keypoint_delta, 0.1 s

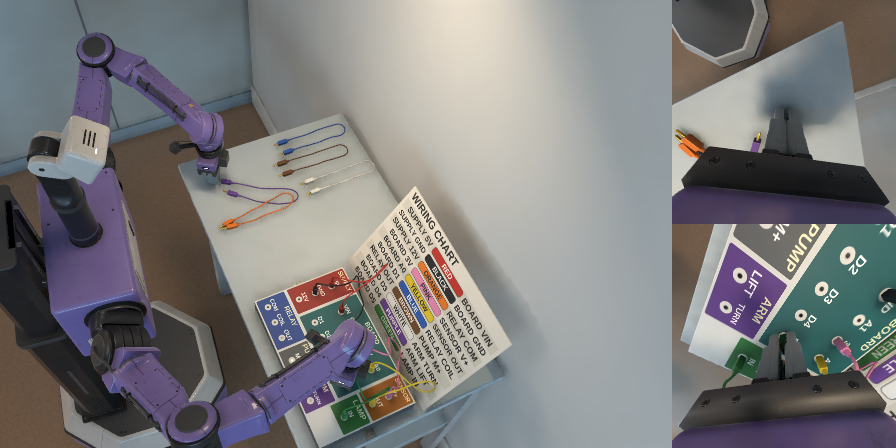R 109 1391 469, 1 100 -1, 33 0 94, 10. L -243 1438 1042, 0 100 0, 15 0 99, 4. Base. Camera 1454, 5 84 53, 100 -6 0

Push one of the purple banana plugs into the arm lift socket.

R500500500504500510497500490 L500499501502501513498500485 B500500500
